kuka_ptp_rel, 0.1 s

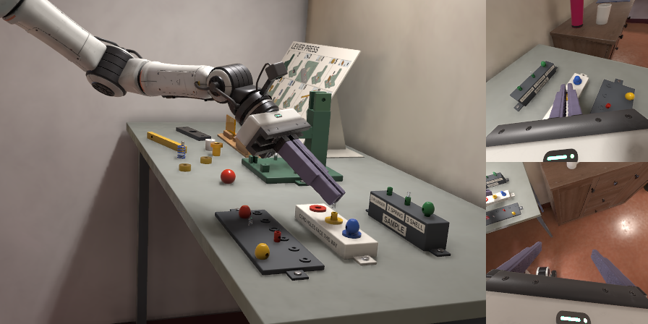R joints 57 124 -19 143 -61 79 44, 285 -359 319, 43 -3 -90, -16 -99 -4, 128. L joints 46 34 -54 86 -131 39 7, 665 100 68, 67 -47 -57, -58 -82 0, 5. Torso joints 341. Base. Camera 530 -786 325, -1 97 -24, 100 2 6

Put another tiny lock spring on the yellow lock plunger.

L: PTP_REL {A1 -0.03, A2 0.00, A3 -0.02, A4 -0.11, A5 0.06, A6 -0.11, A7 -0.10}
L: GRIP(6.2)
